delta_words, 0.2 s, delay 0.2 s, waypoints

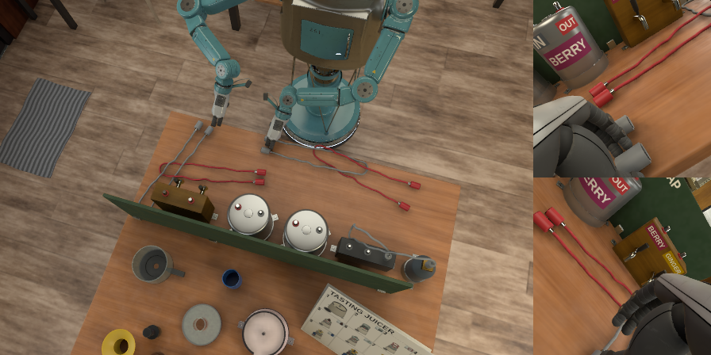R -256 1500 769, -20 98 6, -29 0 -96, 31, tips 15 24 124, 21 69 126, 4 70 126. L -62 1610 722, -21 98 4, 23 0 97, 28, tips 15 -25 125, 21 -69 126, 4 -68 125. Base. Camera 2409, -5 94 32, 100 5 0

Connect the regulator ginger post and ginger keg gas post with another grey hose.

R right 0 tipaway 0 open 1t500500500i501501500m500501500 L up 1 close 22t501488497i500511498m500506498 B500500500
